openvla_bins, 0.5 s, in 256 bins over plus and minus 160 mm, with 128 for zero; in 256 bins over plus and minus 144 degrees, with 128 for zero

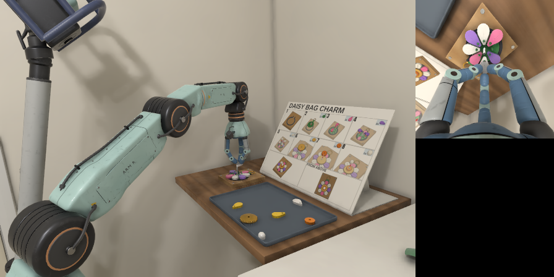R 117 79 1069, 8 97 21, -61 -12 78, 10, tips 0 -13 147, 11 7 147, -12 6 147. Base. Camera 390, -7 -97 -22

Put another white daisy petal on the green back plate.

129 137 132 128 126 128 0 128 127 128 129 129 128 127 129 128 128 128 128
